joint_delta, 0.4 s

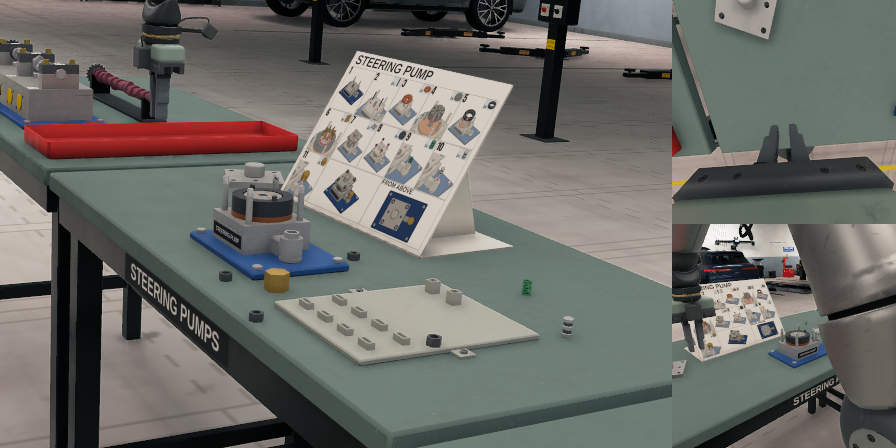R joints -1 22 3 102 -2 56 6, 537 35 142, 0 0 -100, -2 -100 0, 14. Torso joints 516. Base. Camera -200 -1766 460, 51 82 -25, 86 -51 7

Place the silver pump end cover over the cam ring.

R502501500500501500498500 B501539499
